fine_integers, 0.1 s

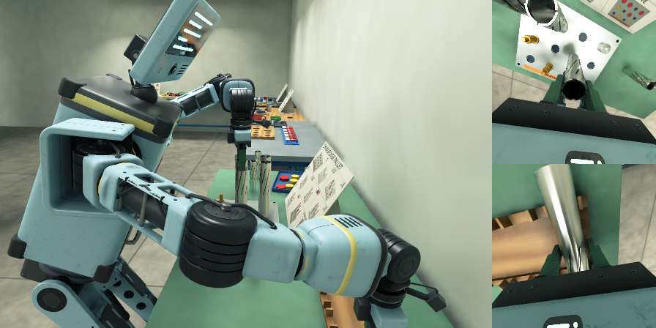R 583 -442 29, 1 1 -100, -17 -99 -1, 48. L 377 96 235, 1 1 -100, 3 -100 -1, 40. Base. Camera 278 -885 542, 11 95 -29, 99 -11 2
58312,-44227,2935,-31217,2625,-105,4808,37707,9554,23534,-31357,-408,-163,4033,0,0,0

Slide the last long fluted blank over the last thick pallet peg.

58329,-44235,2922,-31214,2627,-117,1552,37707,9549,21510,-31360,-400,-122,29,-5,3,-1
